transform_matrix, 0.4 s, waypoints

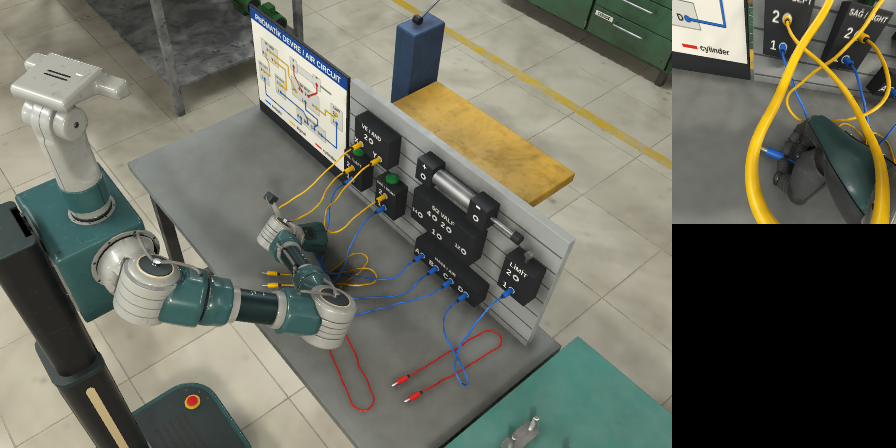R 535 44 -4, 12 41 -90, 96 -29 0, 0, tips 18 35 106, 19 56 107, 6 43 65, -10 40 58, -21 40 52. Base. Camera -76 -871 1277, 41 53 -74, 79 -61 0
matrix: 0.260 0.958 0.123 0.535 0.866 -0.287 0.410 0.044 0.428 0.000 -0.904 -0.004; gripper: 0.000; thumb: 0.018 0.035 0.106; index: 0.019 0.056 0.107; middle: 0.006 0.043 0.065; ring: -0.010 0.040 0.058; little: -0.021 0.040 0.052
base: 0.000 0.000 0.000

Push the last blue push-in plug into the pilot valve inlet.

matrix: 0.260 0.958 0.119 0.492 0.867 -0.286 0.408 0.044 0.425 -0.003 -0.905 0.007; thumb: 0.019 0.049 0.098; index: 0.022 0.042 0.099; middle: 0.006 0.045 0.062; ring: -0.010 0.042 0.056; little: -0.021 0.041 0.051
